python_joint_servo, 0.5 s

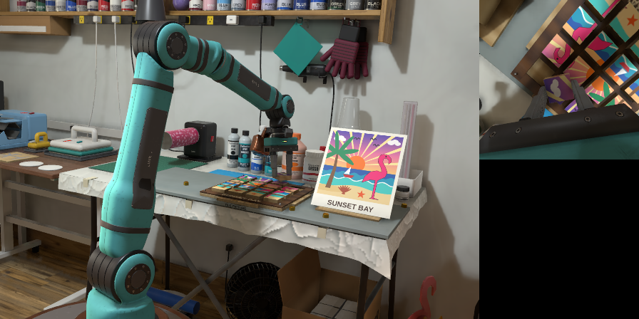R joints -12 7 106 -11 71 -65, 681 85 82, -4 -20 -98, -99 16 1, 47. Camera -438 -1140 440, 59 78 -19, 80 -60 5
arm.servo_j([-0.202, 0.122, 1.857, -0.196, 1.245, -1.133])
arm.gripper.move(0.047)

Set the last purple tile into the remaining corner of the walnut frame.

arm.servo_j([-0.135, 0.128, 1.884, -0.225, 1.072, -1.763])
arm.gripper.move(0.038)
